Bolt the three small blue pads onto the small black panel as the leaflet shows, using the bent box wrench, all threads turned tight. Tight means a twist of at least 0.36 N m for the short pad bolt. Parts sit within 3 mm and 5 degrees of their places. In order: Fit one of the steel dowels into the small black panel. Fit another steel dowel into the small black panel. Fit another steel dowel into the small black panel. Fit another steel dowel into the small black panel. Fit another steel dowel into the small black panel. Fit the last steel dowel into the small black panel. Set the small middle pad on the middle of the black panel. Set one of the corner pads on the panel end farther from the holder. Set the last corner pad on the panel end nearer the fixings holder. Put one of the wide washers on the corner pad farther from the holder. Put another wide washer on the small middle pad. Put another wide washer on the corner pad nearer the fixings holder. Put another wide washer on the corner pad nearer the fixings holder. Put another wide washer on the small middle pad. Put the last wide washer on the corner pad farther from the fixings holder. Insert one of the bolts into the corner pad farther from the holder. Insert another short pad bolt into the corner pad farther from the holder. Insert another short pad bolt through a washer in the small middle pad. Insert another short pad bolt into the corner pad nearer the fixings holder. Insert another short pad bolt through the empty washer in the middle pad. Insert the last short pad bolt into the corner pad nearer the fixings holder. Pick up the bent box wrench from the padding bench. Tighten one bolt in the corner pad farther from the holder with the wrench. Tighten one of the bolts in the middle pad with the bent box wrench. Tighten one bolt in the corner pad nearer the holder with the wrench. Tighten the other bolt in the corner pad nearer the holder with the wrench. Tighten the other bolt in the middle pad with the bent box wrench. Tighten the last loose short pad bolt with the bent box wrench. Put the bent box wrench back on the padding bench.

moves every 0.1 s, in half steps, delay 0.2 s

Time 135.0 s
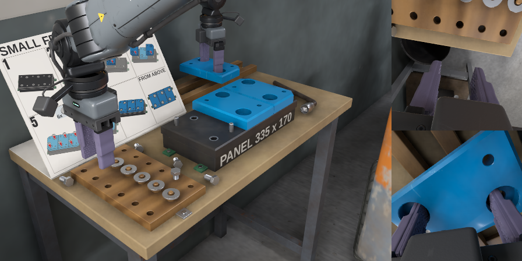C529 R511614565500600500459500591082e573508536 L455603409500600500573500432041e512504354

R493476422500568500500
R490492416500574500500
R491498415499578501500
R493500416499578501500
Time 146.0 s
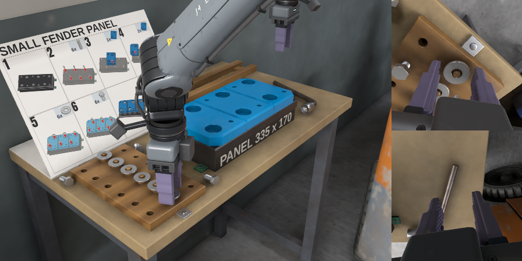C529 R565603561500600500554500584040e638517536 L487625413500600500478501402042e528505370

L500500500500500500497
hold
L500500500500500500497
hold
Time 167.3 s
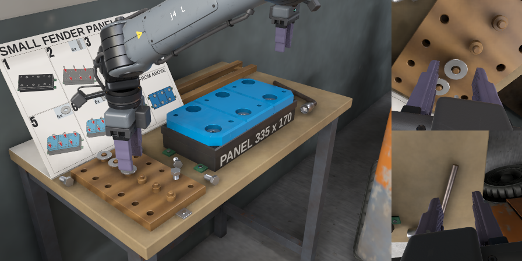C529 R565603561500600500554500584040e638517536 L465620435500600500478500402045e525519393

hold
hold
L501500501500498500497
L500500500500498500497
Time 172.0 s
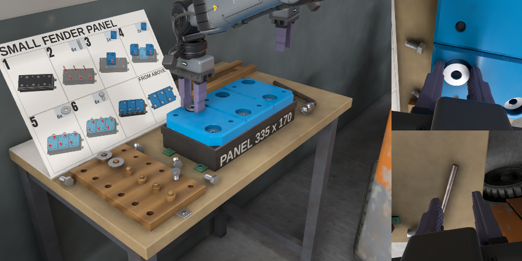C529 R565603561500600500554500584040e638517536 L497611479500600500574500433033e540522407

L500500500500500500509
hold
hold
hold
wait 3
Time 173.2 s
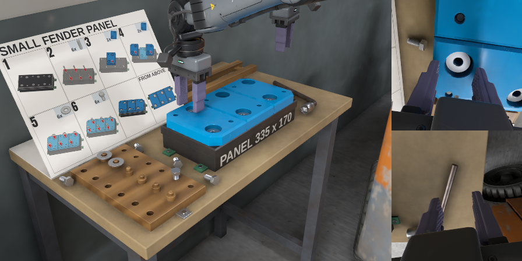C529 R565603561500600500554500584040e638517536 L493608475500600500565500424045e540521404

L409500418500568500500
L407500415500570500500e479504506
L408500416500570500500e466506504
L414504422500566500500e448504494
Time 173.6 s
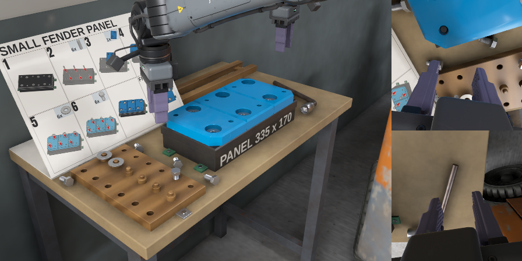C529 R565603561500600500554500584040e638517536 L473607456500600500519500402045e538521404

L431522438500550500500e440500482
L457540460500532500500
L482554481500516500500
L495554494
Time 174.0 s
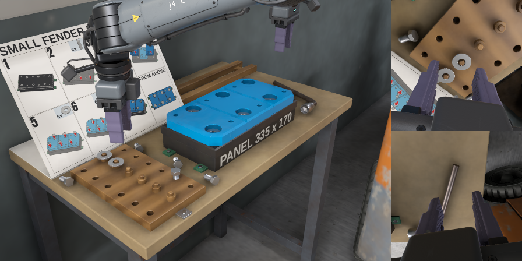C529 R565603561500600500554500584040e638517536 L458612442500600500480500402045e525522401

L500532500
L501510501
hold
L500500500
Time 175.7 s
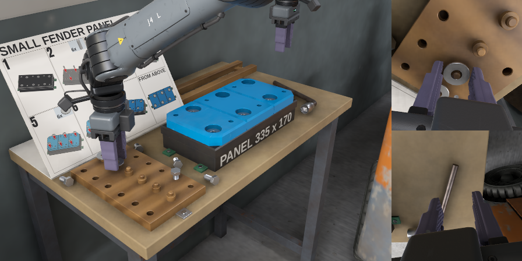C529 R565603561500600500554500584040e638517536 L456625442500600500478500402034e516521401

hold
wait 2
L500494500
L500482500
L501456501e526502498
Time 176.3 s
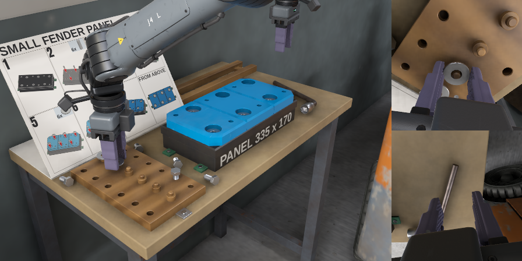C529 R565603561500600500554500584040e638517536 L456625442500600500478500402033e517521401

L505432506500498500500e541504503
L527430524500490500500
L551444546500480500500
L574468568499474499500
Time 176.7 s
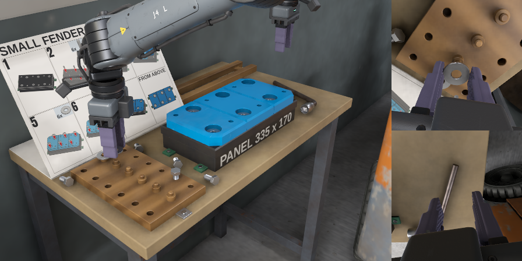C529 R565603561500600500554500584040e638517536 L457614443499600500480500402033e525522401

L586488578499470499500
L588498582500466500500
L589500581501466499500
L589498581501468499500e511500503
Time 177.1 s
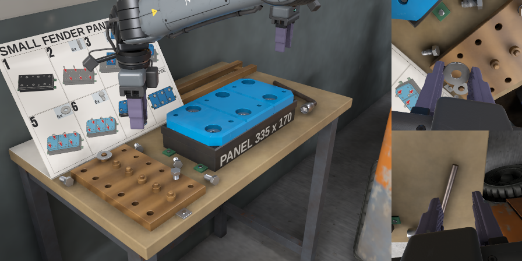C529 R565603561500600500554500584040e638517536 L473608458500600499501499400033e534521402

L589498584500468500500e501502507
L588500582500468500500
L586498581500468500500
L586498581500468500500
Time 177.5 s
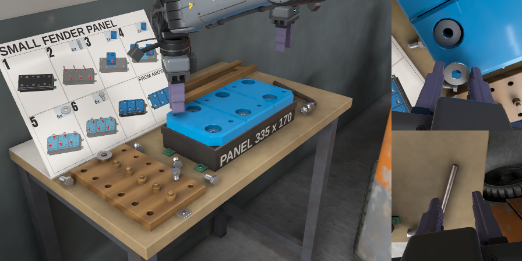C529 R565603561500600500554500584040e638517536 L493607477500600500526500403033e534522404

L584500578500470500500
L569504565501476499500
L548508546501482499500
L526506522500490500500
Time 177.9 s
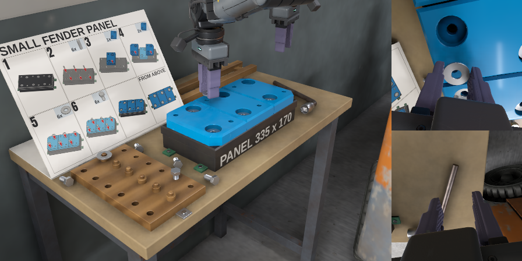C529 R565603561500600500554500584040e638517536 L511607495500600500548500412033e531524412

hold
L500500500
hold
hold
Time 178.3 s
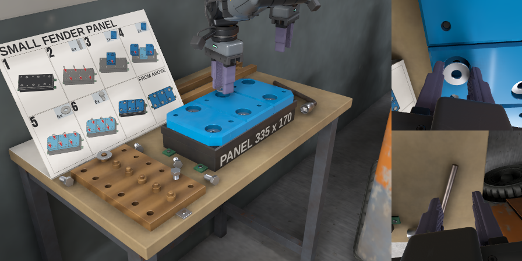C529 R565603561500600500554500584040e638517536 L516608499500600500554500416033e531524415

hold
L499506499
L497512500
L499512501
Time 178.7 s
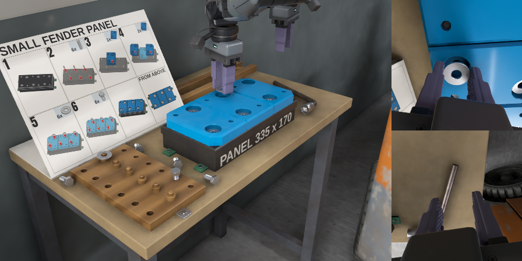C529 R565603561500600500554500584040e638517536 L516609499500600500554500416033e531524415

L500510500
L500506500
L500502500
hold
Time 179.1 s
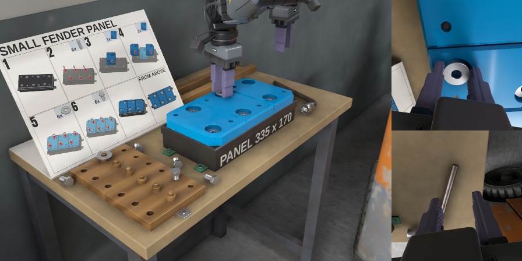C529 R565603561500600500554500584040e638517536 L516611499500600500554500416033e531525416

hold
hold
hold
L500500500500500500509
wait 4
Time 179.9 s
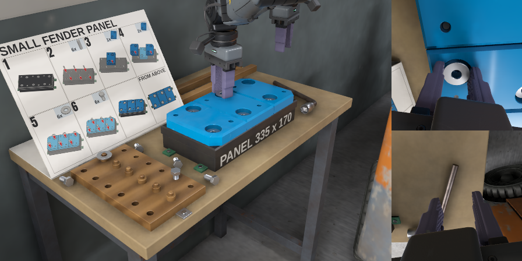C529 R565603561500600500554500584040e638517536 L516611499500600500554500416039e531525416

hold
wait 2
R522500523 L475484482500514500503
R544500547 L449472463500528500500
R548500551 L426482444500542500500e503492456
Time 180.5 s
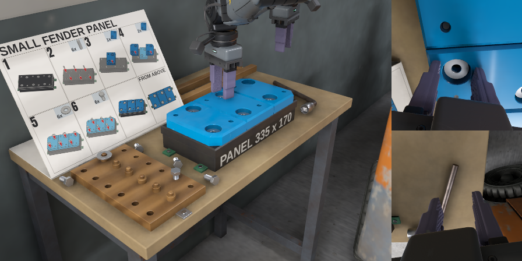C529 R567603563500600500554500584040e639517537 L514610498500600500550500413042e530524414

R541500541 L408494430500552500500e507492461
R523500525 L399500422500556500500e505492468
R507500507 L398500423500556500500e499494479
L399500424500556500500e493498490
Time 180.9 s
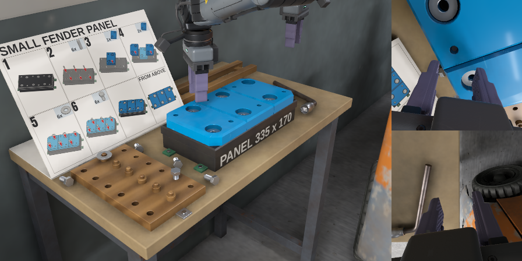C529 R575603572500600500554500584040e644514541 L495607483500600500515500401045e531523405

L399500424500556500500e483500494
L399500424500556500500e470500498
L398500426500558500500e453500497
L399500424499558501500e438498492
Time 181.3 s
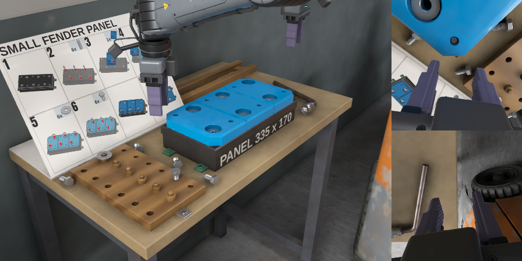C529 R575603572500600500554500584040e644514541 L472607466500600501472500404045e528522404

L405504427499554501500e428492485
L427522445500540500500
L450540464500526500500
R501500501 L475552482500514500500
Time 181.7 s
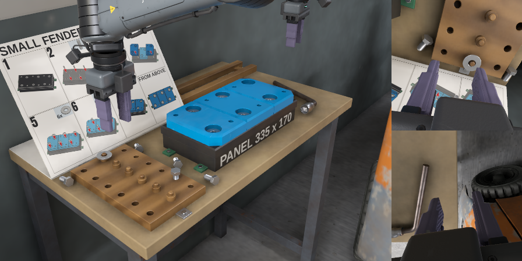C529 R575603572500600500554500584040e644514541 L452610450500600500437500423045e513521401

L495554494
L501534499
hold
L499500501
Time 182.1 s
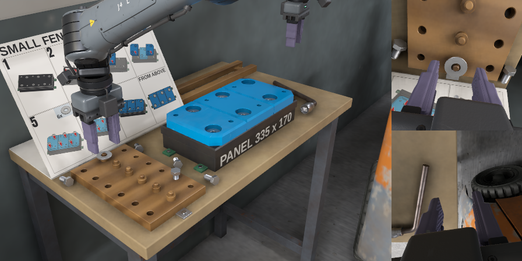C529 R575603572500600500554500584040e644514541 L449620448500600500432500427045e506519400

hold
L501504501
L496522504
L493538507500500500497
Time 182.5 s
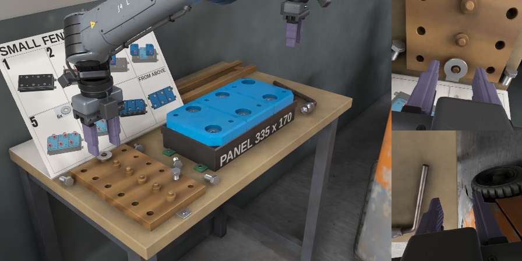C529 R575603572500600500554500584040e644514541 L449620448500600500432500427045e505519401

L494526505
L497508503
Le505502506
L500500500500500500497
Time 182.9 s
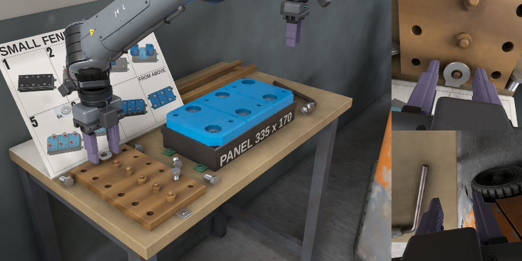C529 R575603572500600500554500584040e644514541 L448625449500600500432500427042e502519404

hold
L501500499500500500497
hold
L500500500500500500497
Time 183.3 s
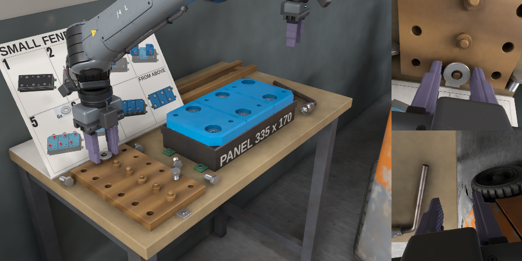C529 R575603572500600500554500584040e644514541 L448626449500600500432500427036e503519404

hold
L500500500500500500497
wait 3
L500494500
L500482500
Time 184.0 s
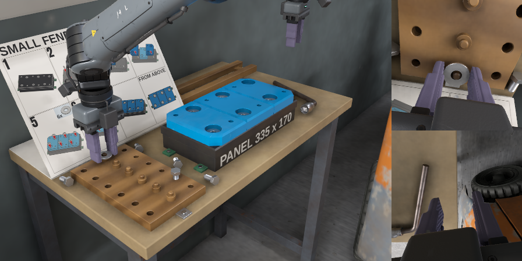C529 R575603572500600500554500584040e644514541 L448626449500600500432500427033e503519404

L499454499
L504430504
L526426522500506500500e538508494
L554440543499514499500e547512503
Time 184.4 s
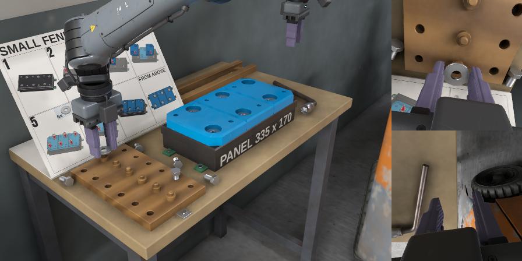C529 R575603572500600500554500584040e644514541 L448618449500600500432500427033e506519401

L579468561499520499500e539510507
L589490572500524500500e530506505
L596500577500524500500e520504504
L596502577500524500500e511502509
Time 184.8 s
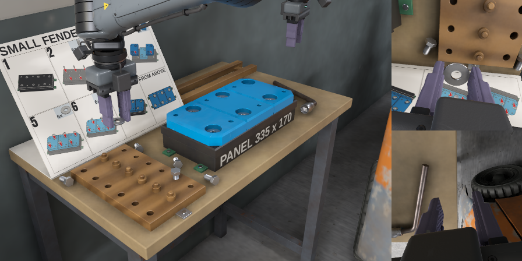C529 R575603572500600500554500584040e644514541 L461607460500600500424500435033e515521401

L595502578500524500500e504504513
L596502577501526499500e498506521
L595502575501524499500e495506527
L594500577500524500500e492506535
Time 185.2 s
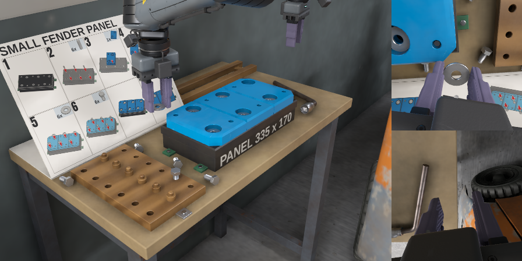C529 R575603572500600500554500584040e644514541 L482608477499600500413499451033e516522404

L596500577500524500500e491508544
L596502577501524499500e494508552
L594502574501526499500e496508561
L594500577500526500500e502506569
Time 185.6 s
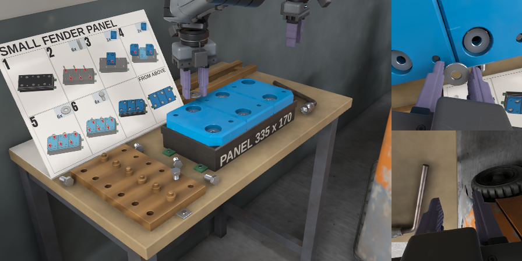C529 R575603572500600500554500584040e644514541 L504608494500600500405499468033e514524414

L594500577500524500500
L592500573501522499500
L574500559500520500500
L555500544500516500500
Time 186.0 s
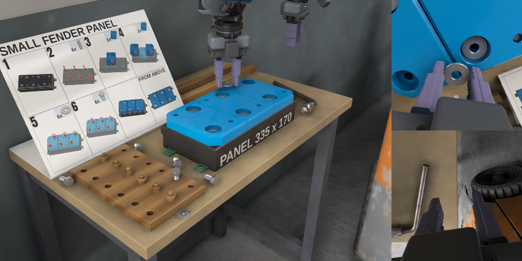C529 R575603572500600500554500584040e644514541 L525608511500600500401500487033e515524430

L532500525
hold
hold
hold
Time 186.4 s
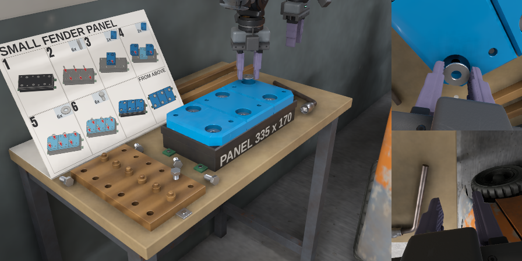C529 R575603572500600500554500584040e644514541 L535609520499600500400499496033e516524438

L500506500
L500512497501502499500
L500512497
L499510499
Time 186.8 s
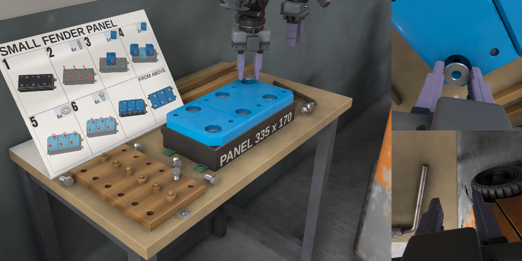C529 R575603572500600500554500584040e644514541 L535609520500600500400500496033e516524438

L500506500
hold
hold
hold
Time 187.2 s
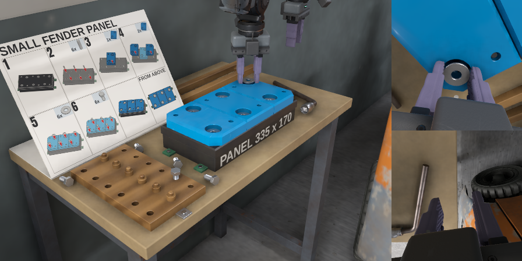C529 R575603572500600500554500584040e644514541 L535611519500600501400500497033e515524438

L500500500500500500509
hold
hold
hold
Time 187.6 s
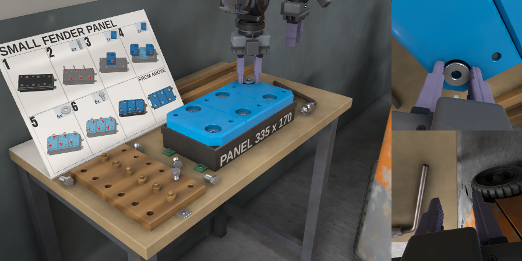C529 R575603572500600500554500584040e644514541 L535611519500600501400500497033e515524438

hold
hold
L481486488500492500497
L460472475500484500500
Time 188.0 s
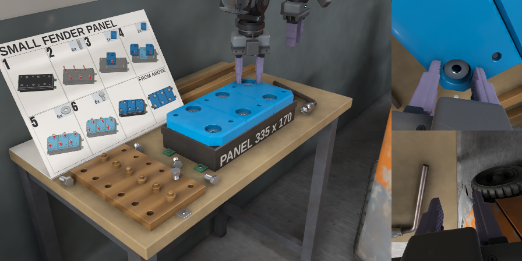C529 R575603572500600500554500584040e644514541 L535611519500600501400500497042e515524438

L434480455499476499500
L417494446499470499500e499504435
L409502440499468501500e502502435
L409502440499466501500
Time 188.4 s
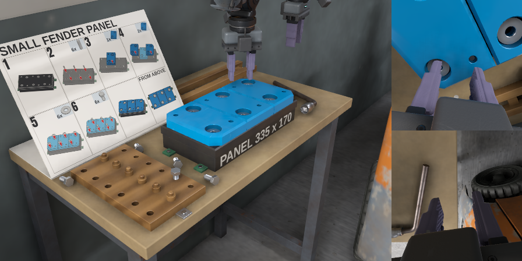C529 R575603572500600500554500584040e644514541 L524607512501600501402501482039e515525426

L410500442500466500500
L410500442500468500500
L410502442499468501500
L414504443499468501500
